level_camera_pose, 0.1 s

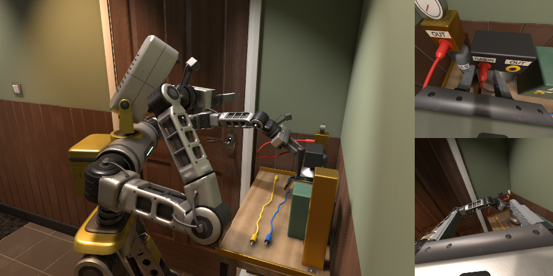R 18 134 794, 56 7 82, 82 4 -57, 110. L 381 414 1052, 79 58 -19, -37 21 -90, 40. Base. Camera 621, 0 32 95, 100 0 0
R505533448556507582582504443110 L595603513579558481463521410040 B500500500

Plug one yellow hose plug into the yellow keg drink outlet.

L591602514578559482463521409040
